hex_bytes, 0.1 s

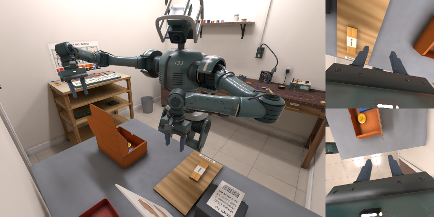R -407 280 742, 21 96 -17, -64 0 -77, 44. L 47 428 529, -1 100 0, -82 -1 57, 57. Base. Camera 551, 0 44 90, 100 0 0

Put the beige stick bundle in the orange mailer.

8008008008008008009A37B96A48348008017F07B6800800800
